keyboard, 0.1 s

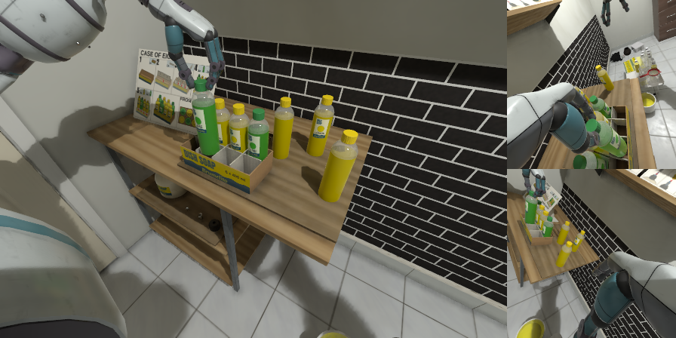R 377 107 115, 0 100 0, 1 0 100, 119, tips 21 -14 152, 30 130 154, 6 130 155. L -130 161 512, -1 100 1, -100 -1 1, 20, tips 22 -37 153, 30 -82 155, 6 -74 154. Base. Camera 450, 0 65 76, 100 0 0

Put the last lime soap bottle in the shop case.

L> f8 x15
